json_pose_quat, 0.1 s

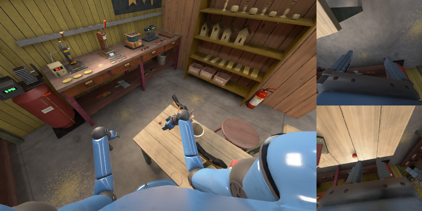R 495 -135 163, 25 38 -89, -71 70 10, 42. L 490 277 111, 29 5 -95, -20 98 -2, 94. Base. Camera 106 -13 877, 64 -11 -76, -17 -99 0
{"right": {"position": [0.495, -0.135, 0.163], "rotation": [0.194, -0.364, 0.901, 0.133], "gripper": 0.042}, "left": {"position": [0.490, 0.277, 0.111], "rotation": [0.150, -0.103, 0.983, 0.007], "gripper": 0.094}, "base": [0.000, 0.000, 0.000]}

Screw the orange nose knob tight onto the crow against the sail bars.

{"right": {"position": [0.529, -0.129, 0.137], "rotation": [0.146, -0.401, 0.899, 0.099]}, "left": {"position": [0.490, 0.278, 0.111]}}
